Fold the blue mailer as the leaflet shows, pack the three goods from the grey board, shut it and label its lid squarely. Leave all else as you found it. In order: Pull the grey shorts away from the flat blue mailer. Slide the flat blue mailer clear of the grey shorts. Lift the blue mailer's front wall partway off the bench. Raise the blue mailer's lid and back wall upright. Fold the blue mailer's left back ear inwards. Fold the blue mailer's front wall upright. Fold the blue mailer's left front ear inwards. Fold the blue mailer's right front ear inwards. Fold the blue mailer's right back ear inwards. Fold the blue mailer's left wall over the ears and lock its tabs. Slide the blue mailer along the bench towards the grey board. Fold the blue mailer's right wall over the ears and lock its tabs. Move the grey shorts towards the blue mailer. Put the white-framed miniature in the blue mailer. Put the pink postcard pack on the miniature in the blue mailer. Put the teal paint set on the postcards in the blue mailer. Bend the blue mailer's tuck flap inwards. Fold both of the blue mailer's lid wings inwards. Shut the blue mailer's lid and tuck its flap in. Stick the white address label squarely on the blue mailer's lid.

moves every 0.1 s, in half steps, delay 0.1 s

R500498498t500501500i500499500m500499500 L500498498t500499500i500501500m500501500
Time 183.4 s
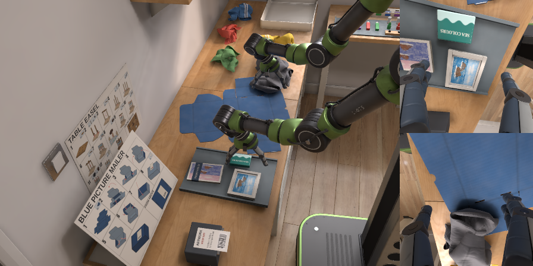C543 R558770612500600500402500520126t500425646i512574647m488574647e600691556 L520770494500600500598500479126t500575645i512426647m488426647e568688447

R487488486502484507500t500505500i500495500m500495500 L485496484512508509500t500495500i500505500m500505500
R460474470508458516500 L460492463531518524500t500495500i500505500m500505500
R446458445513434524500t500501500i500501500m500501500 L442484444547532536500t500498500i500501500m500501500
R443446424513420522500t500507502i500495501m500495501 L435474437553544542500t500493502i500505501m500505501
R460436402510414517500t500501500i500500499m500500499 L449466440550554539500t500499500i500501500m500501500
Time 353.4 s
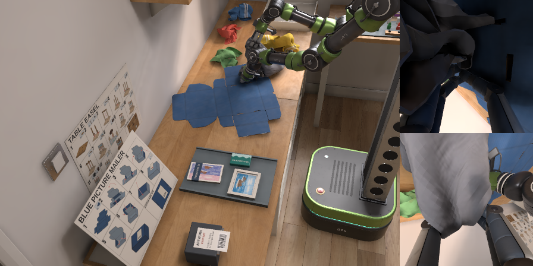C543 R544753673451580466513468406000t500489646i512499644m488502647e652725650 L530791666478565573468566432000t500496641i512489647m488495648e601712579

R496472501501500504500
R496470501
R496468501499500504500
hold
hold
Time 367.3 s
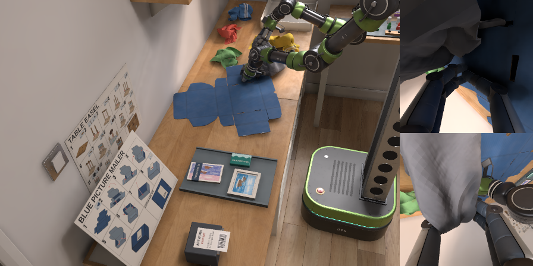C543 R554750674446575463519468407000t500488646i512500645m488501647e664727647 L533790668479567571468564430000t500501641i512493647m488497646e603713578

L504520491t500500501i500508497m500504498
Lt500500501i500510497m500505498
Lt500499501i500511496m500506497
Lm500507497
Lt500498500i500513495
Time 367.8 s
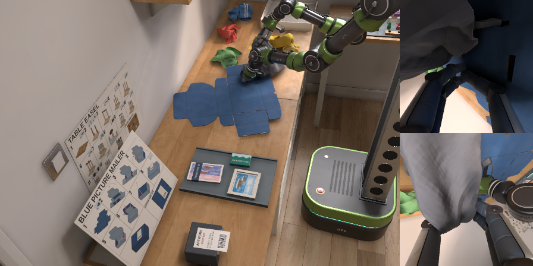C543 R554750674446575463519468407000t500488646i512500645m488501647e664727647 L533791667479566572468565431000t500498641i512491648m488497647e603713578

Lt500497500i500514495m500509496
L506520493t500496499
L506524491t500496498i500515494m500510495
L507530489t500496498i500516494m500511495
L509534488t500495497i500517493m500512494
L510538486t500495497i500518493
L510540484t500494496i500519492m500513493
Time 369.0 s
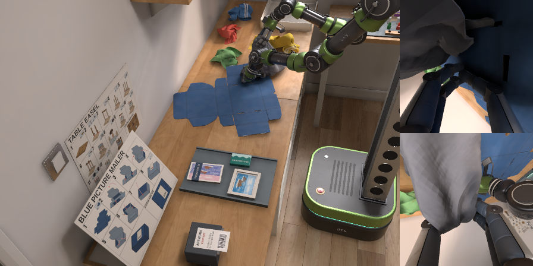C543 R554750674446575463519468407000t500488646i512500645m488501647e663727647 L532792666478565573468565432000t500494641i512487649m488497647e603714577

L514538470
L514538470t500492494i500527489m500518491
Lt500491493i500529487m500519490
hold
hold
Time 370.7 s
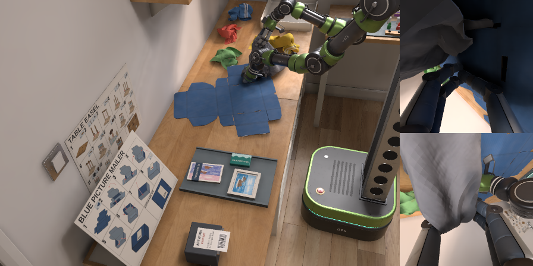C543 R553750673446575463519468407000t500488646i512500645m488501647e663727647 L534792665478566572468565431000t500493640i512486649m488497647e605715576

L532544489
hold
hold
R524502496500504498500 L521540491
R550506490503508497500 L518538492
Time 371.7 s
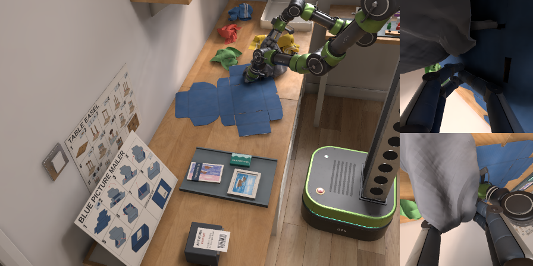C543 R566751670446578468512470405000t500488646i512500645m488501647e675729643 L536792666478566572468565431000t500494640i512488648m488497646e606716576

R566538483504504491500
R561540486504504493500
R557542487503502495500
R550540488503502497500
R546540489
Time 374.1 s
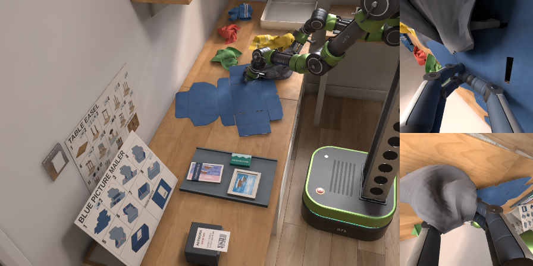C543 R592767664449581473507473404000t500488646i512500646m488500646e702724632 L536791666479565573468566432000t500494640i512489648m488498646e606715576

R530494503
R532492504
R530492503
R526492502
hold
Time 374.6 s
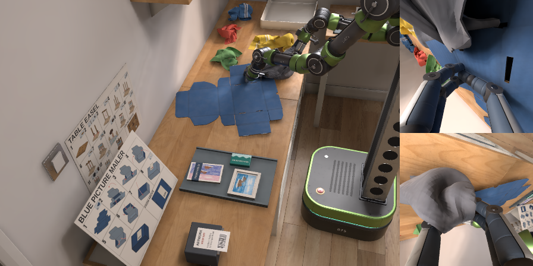C543 R596766665449581473508473404000t500488646i512500646m488500646e705723630 L537792666480566573468566432000t500494640i512489648m488497646e606716575

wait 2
L499526498
L499524498
L498520500
R514494501 L496518501
L496514501
L495512503
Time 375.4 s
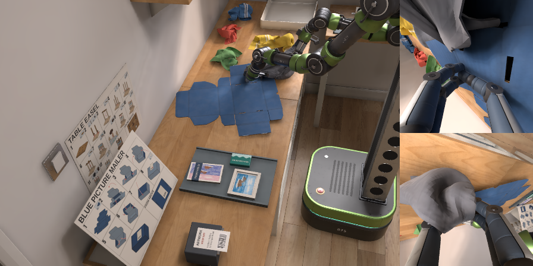C543 R596766665449581473508473404000t500488646i512500646m488500646e706723630 L537791667481566573468566432000t500494640i512489648m488498646e606716575

L495510503
L493510502
hold
hold
hold
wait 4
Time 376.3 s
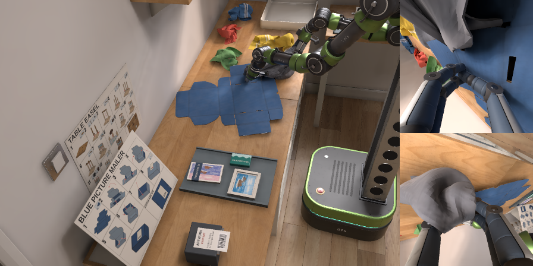C543 R596766665449581473508473404000t500488646i512500646m488500646e706723630 L537791667481567572468565431000t500494640i512490647m488498646e606715576

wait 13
R515494499
hold
hold
hold
hold
hold
R515496499
R518502502
R523510506
R527514509 L492510500
R527518509500502498500
R527518509 L491508502
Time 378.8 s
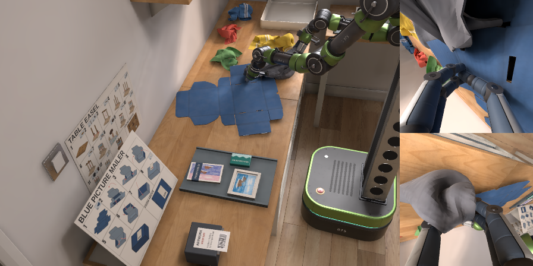C543 R598768666448581473508473404000t500488646i512500646m488500646e706723629 L537791667481567572468565431000t500494640i512490647m488498646e606715576

R529520509
R529520509501502496500 L491506502
R529520509 L491504502
R525514506499502496500 L489504501
Lt500491495i500522491m500516492
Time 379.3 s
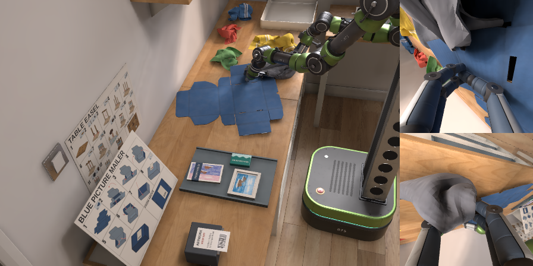C543 R600773668448581474507473404000t500488646i512500646m488500646e707722626 L538791667481567572468565431000t500494640i512491647m488498646e606715576

L487504501t500497498i500517494m500511495
Lt500503501i500512496m500506498
Lt500508503i500509498m500502500
R516498500 Lt500503501i500512496m500505498
Lt500494497i500518493m500512494
Lt500487492i500525489m500518490
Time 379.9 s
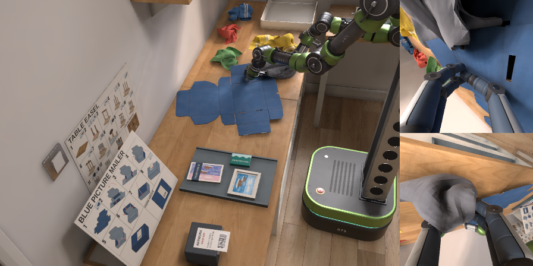C543 R601774668448581473506472404000t500488646i512500646m488500646e707722626 L538791667481567572468565431000t500496641i512490648m488499646e606715576

hold
Lt500488492
Lt500488493
hold
R516498500503502495500
R517500498507504489500 L487502501
R519502497512506486500 L487500501t500491494i500522490m500515491
R519502497514508485500 L487498503t500497497i500517493m500510495
R521500497512508484500 L485498502t500503501i500512496m500505498
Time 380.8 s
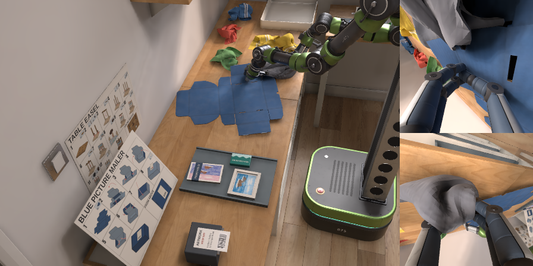C543 R601774668450584477504476403000t500488646i512500646m488500646e708722627 L538791668482567572468565431000t500495640i512491648m488499646e606715576

R525500498509506488500 L485498502t500507503i500508498m500501500
R527498498507504489500
R532498497504504491500 Lt500502501i500513496m500504498
R532498497504504491500 Lt500494496i500520492m500511494
R521496499 Lt500485490i500524488m500516490
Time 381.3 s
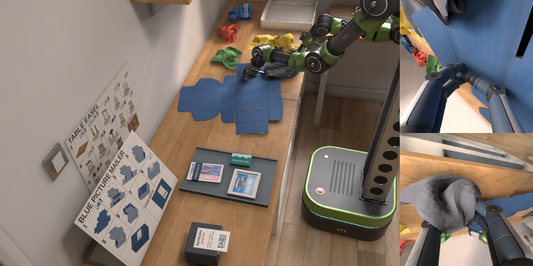C543 R604774668455588484499481402000t500489646i512501646m488501646e710721630 L536790668480567571468564431000t500499641i512491648m488499647e605715577

R517500498503502495500 Lt500486492m500516491
hold
Lt500487493
hold
Lm500516491
Lt500493496i500517492m500511494
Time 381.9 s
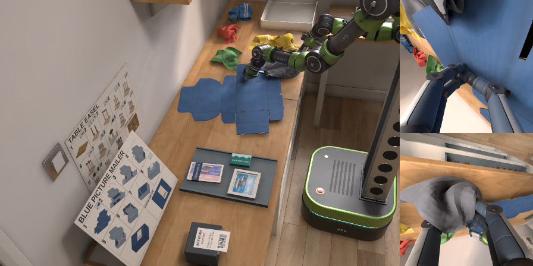C543 R605774668456589486498483401000t500489646i512501646m488501646e711721630 L537790668480567571468564431000t500496641i512493648m488499646e605714577

Lt500499499i500512495m500506497
Lt500505502i500507497m500501500
Lt500506503i500506498m500500501
Lt500506502
Lm500499500
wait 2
Lt500504501
L496500499t500505501
R505500497 L495500497
R500504490 L491500487500496502500m500497501
R494508484499502496500 L485500478
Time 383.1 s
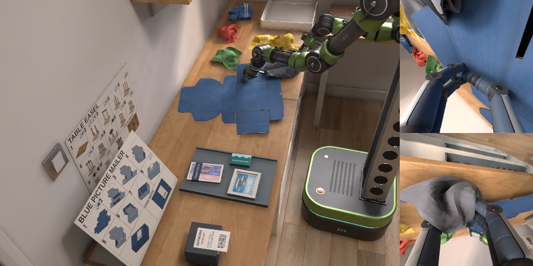C543 R605775668456589486498483401000t500489646i512501646m488501646e711721630 L537790668480567571468564430000t500501641i512491648m488500646e605715577

R491512479499504496500 L481500470500494502500t500504502
R487514476499506494500 L478500466501494502500t500503502i500510496m500498501
R487516476 L478500466501494502500t500494498i500517493m500505497
R485516476501504494500 L478498466500494502500t500487493i500523489m500512493
R485516478501504496500 L478498466500494502500t500485492i500524488m500514492
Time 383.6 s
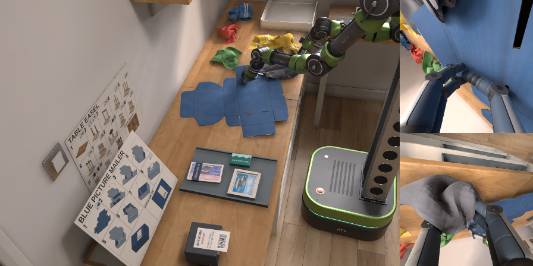C543 R603777664457589486495483402000t500489646i512501646m488501646e710722634 L534790663478567571470564430000t500500640i512491649m488500646e606716574

R487514478501504496500 L481500469i500521489m500514492
R491510485 L485500476t500487493m500514492
hold
hold
R503500497 Lt500488493i500519490
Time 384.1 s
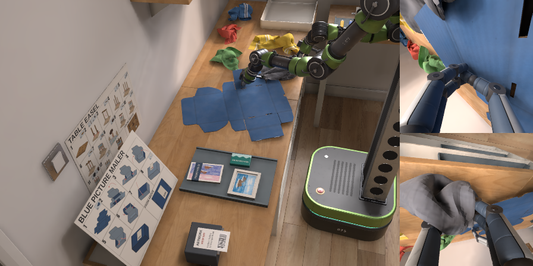C543 R600780661459590488493484402000t500489646i512501646m488501646e707723638 L531790658476567570471564429000t500497640i512495647m488500645e606717571

L497500497t500494497i500514493m500509496
Lt500500501i500509496m500504498
Lt500506503i500504499m500499501
L497500497m500499501
R509500490 L492500492t500506502m500499501
R515500483 L487500485i500505498m500499500
R520502476 L483500477t500505501
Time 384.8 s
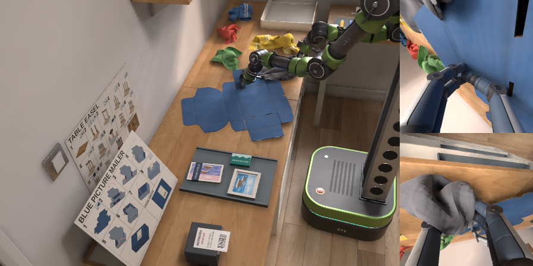C543 R600780660459590488493483402000t500489646i512501646m488501646e707723638 L530790657476567570471564429000t500500641i512493648m488499647e606717571

R523502473 L481498475m500498500
R524502469 L482498473
R524502469 L482498473t500504502m500497501
R524502469 L482500473i500507497
R522500468499500498500 L484498473t500505501m500496501
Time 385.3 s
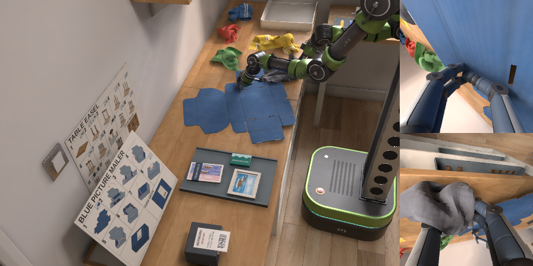C543 R604780655459590488493484402000t500489646i512501646m488501646e711722640 L527791653476567570471564429000t500501641i512492648m488500646e606718569

R522500468 L483498475
R522502468 L482498473
R524502469 L481498475m500496502
R522502470 L481498475t500505502
R518500478 L486498480m500495502
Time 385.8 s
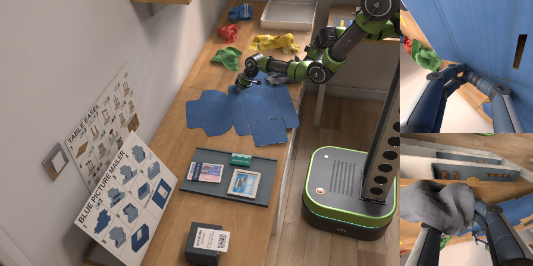C543 R607780649459590488493483402000t500489646i512501646m488501646e715720645 L524791648476567570471564429000t500502640i512494648m488500646e605719567

Lt500505502m500493502
Lt500502501m500498501
Lt500499499i500504498m500503499
Lt500498499m500505498
hold
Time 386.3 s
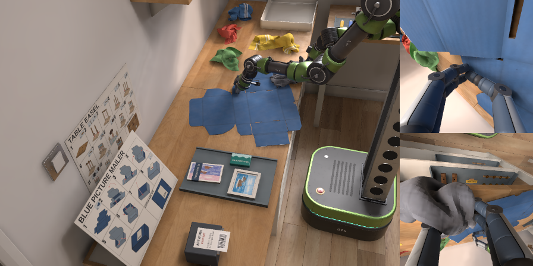C543 R609780647460591487493483402000t500489646i512501646m488501646e716720647 L523791646476567570471564429000t500506641i512497646m488496647e605719566

Lt500500501i500502499m500501499
Lm500501500
R503500497
hold
Lm500502499
R503498497
Lt500499500
R502498499 Lm500502499
hold
R493484502498498501500 L501486496
R478454507495494505500 L500462490
R461426515490490506500 L510446478i500501499m500500499
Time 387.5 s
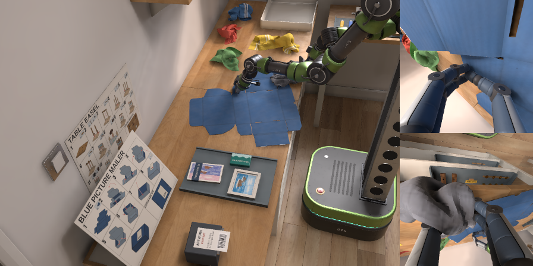C543 R609779647459590487493482402000t500489646i512501646m488501646e716720647 L523790646476567570471564429000t500506642i512498646m488497647e605719566

R449412522488486507500 L529446464499500498500
R439410528486486507500t500523488i500485492m500483492 L553460453498502493500m500501499
R431416537486488507500t500517492i500490494m500488494 L571474445496504491500
R426422541486490507500t500513495i500493497m500491497 L585486441496506491500
R423426545486492505500m500491496 L590492438496508491500
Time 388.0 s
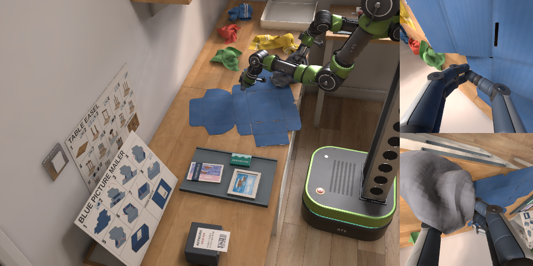C543 R597763652457587475502473404000t500489646i512501646m488501646e708723639 L531781638479569569472564428000t500505642i512497646m488497647e613723559

R422436551484492504500t500516493i500491495m500489495 L595498441496506491500m500502499
R422450557485492502500t500518492i500489494m500488494 L597508448
R422470567487494503500t500520490i500487493m500486493 L600520455m500503499
R422486575489494501500t500522489i500486492m500484492 L600530461500502498500
R425500580489494501500t500524487i500484491m500483491 L588536468
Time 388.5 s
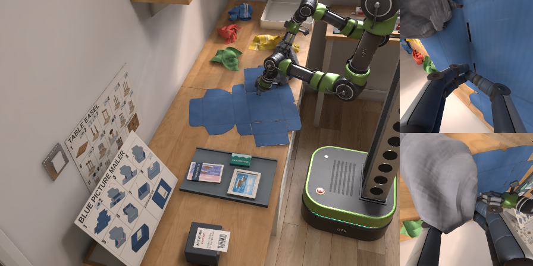C543 R581752663457582463508463407000t500489646i512501646m488501647e686728639 L550783627484571568473563427000t500505642i512497646m488497647e628728547

R428506581490494500500t500525486m500482490 L561540478
R438512575490496500500 L534540488
R450518568492496498500 L514538493
R460524560493498496500 L508534492
R468528556495496495500 L507530489
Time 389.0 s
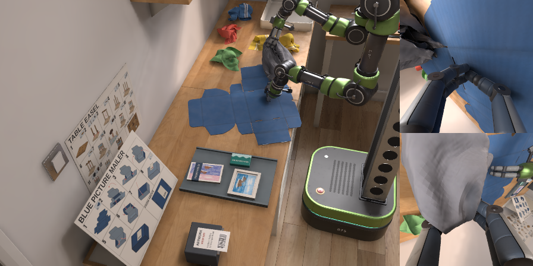C543 R568755679459580455512456411000t500489646i512501646m488501646e667728647 L560791624484571569473564428000t500505642i512497646m488497647e636728540

R476524548495498495500 L508532485t500496500i500505499m500506498
R485516529 L510538484
L512540484t500498501
Lt500499501
L512536493
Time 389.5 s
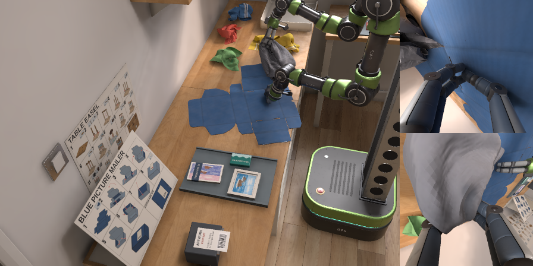C543 R564759685462579452512453412000t500489646i512501646m488501646e659726653 L559792622483569570473565429000t500499641i512489648m488496647e637728539

R500498502 Lt500501502
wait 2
L513534497
hold
R499498504
R492498517500498500500
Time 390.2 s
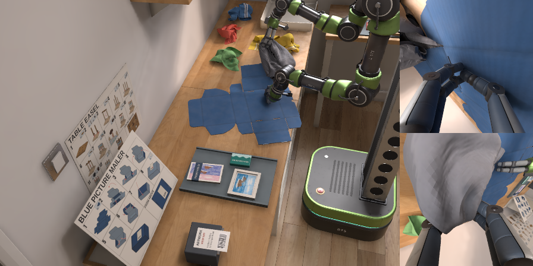C543 R564759685462579453511453412000t500489646i512501646m488501646e659726653 L559792621484569571473566430000t500497641i512487649m488495648e637728539

R484496533500494500500 L511536497
R476494546500492500500 L511538499
R475492550502492500500
R478492546502494500500 L511538499
R482490541
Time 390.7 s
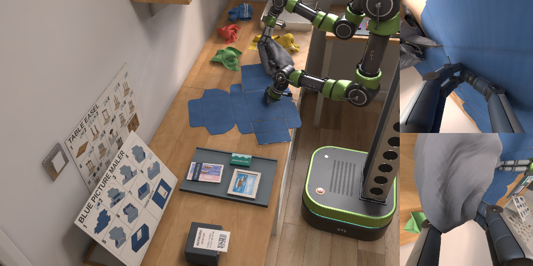C543 R561758691464579451515453413000t500489646i512501646m488501646e654725657 L559793621484568571473566430000t500497641i512486649m488495648e637728539

R487490536
R491488535
R494488533
R494488532
R492488531i500483490m500480489 L510536494
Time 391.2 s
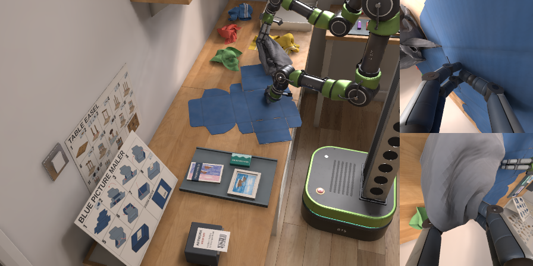C543 R559758696465579450516453413000t500490645i512502646m488503647e650723660 L559793622484569571473566430000t500495641i512483650m488494648e637728539

R492486533t500523487
R494484533
R494484533
R495484530
hold
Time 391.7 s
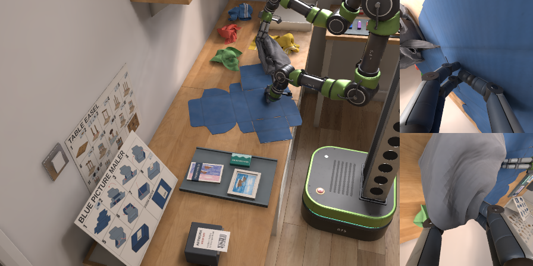C543 R558757700465579450516452414000t500492645i512503646m488504648e648722663 L559793622483569570473565429000t500494640i512481652m488493649e636729539

Rm500478488
hold
hold
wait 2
R506482491503500505500
R514478466505500505500
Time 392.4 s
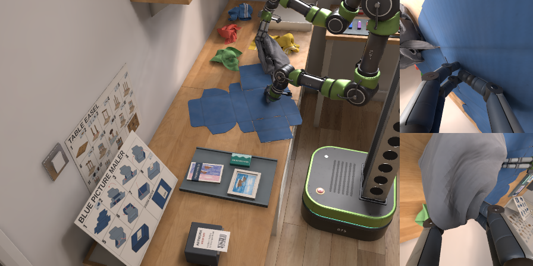C543 R558757701465579450516453414000t500492645i512503647m488504648e648722663 L559793623483569570473565429000t500494640i512480652m488493649e636728539

R522476446506498508500
R525476434508500508500
R528476429508500508500
R533476426509502506500
R535476426509504506500
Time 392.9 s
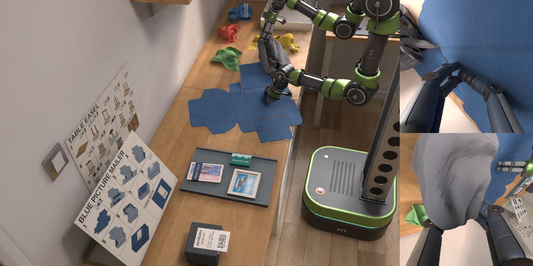C543 R563753690462580453519457412000t500492645i512503646m488503648e655725656 L559793623483569570473565429000t500494640i512480652m488493649e636728539

R539476425509504506500
R539478425509506506500
R539480425509506506500
R537486425511506507500
R536492429510506509500
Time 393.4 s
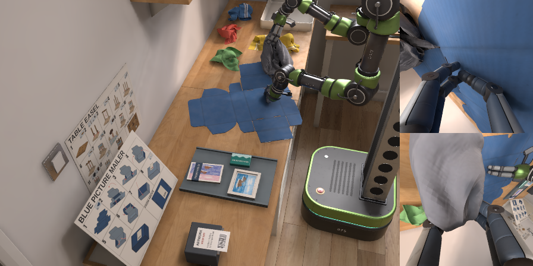C543 R569749677457581460517464408000t500492645i512502646m488503648e668728646 L559793623483569570473565429000t500494640i512480652m488493649e636728539

R525498449
hold
R503500488
hold
R499500498
